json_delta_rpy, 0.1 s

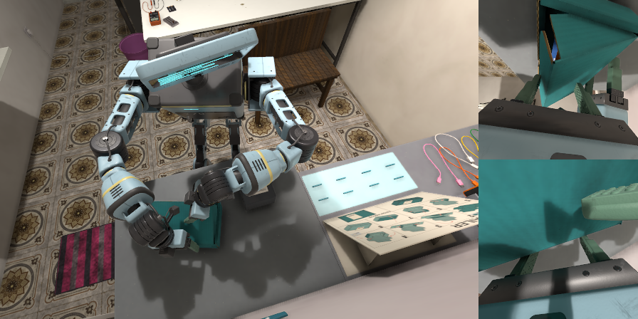R 686 -27 57, 13 25 -96, -2 97 25, 80. L 571 -4 133, 5 -54 -84, 100 0 6, 66. Base. Camera 788 196 862, -49 -4 -87, -2 100 -4

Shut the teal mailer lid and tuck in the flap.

{"left": {"position": {"x": -3.3, "y": -0.2, "z": -7.9}, "rotation": {"roll": 0.0, "pitch": -2.4, "yaw": 0.2}}}
